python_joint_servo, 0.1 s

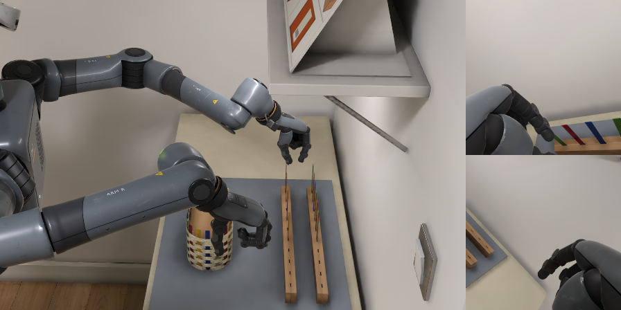R joints 120 114 -110 106 -82 61 -165, 517 -372 305, 0 -1 -100, 100 0 0, 45, tips 17 5 123, 27 88 125, 6 44 74, -13 40 67. L joints 76 42 -71 82 48 -74 80, 737 98 176, 6 -5 -100, -95 -31 -4, 4, tips 17 -31 124, 25 -61 125, 6 -44 75, -13 -40 67. Torso joints 592. Base. Camera 332 -1339 1134, 14 83 -54, 99 -17 0
right.servo_j([2.087, 1.981, -1.911, 1.851, -1.437, 1.061, -2.887])
right.gripper.move(0.045)
right.move_thumb(0.017, 0.005, 0.123)
right.move_index(0.027, 0.088, 0.125)
right.move_middle(0.006, 0.044, 0.074)
right.move_ring(-0.013, 0.040, 0.067)
left.servo_j([1.332, 0.726, -1.233, 1.429, 0.832, -1.294, 1.403])
left.gripper.move(0.004)
left.move_thumb(0.017, -0.031, 0.124)
left.move_index(0.025, -0.061, 0.125)
left.move_middle(0.006, -0.044, 0.075)
left.move_ring(-0.013, -0.040, 0.067)
torso.move(0.592)
base.move(0.000, 0.000, 0.000)

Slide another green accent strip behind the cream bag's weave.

right.servo_j([2.089, 1.982, -1.909, 1.850, -1.435, 1.066, -2.888])
right.move_middle(0.006, 0.044, 0.075)
left.servo_j([1.373, 0.650, -1.256, 1.220, 0.837, -1.290, 1.427])
left.move_thumb(0.016, -0.032, 0.124)
left.move_index(0.025, -0.061, 0.124)
left.move_middle(0.006, -0.044, 0.074)
torso.move(0.590)
